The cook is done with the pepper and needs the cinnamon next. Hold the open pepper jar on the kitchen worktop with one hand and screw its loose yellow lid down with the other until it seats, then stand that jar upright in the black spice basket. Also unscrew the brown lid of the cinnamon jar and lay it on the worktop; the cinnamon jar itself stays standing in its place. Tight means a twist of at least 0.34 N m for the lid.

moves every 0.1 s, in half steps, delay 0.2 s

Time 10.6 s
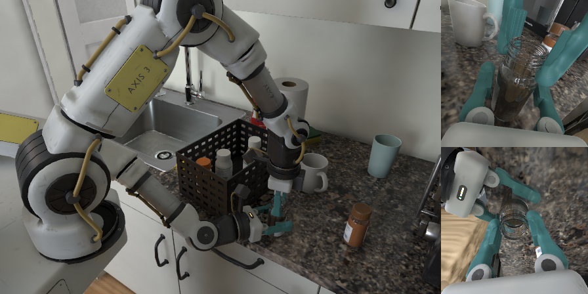C532 R530626388500600500535500593032e484514363 L534634389593508536536500407041e424583387

hold
hold
hold
hold
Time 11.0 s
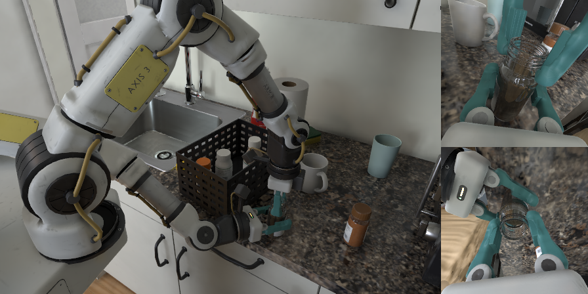C532 R530626388500600500535500593032e484514363 L534634389593509536536500407040e424583387

R498498499500500500530
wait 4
L498498499
hold
R497488498
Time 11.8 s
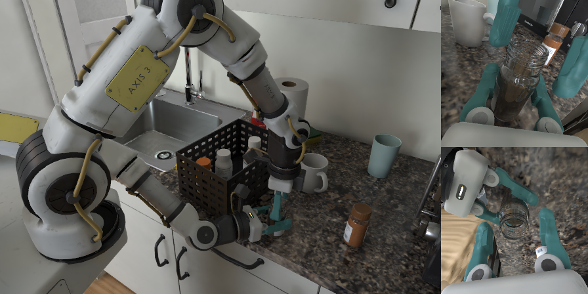C532 R530626388500600500536500593062e484514363 L534634389593508536536500407040e424583387

R497470498501502498500
R493444503501506498500
R486420510500510500500
R470416528500508500500
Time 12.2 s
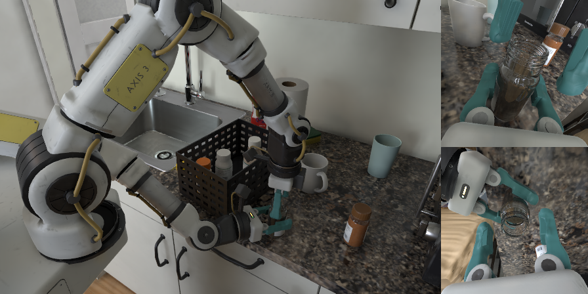C532 R530623387500600500536500593062e483513362 L534634389593508536536500407040e424583387

R448434550
R429460568500498500500e462482506
R418480582497494501500e469490515
R414492585497492501500
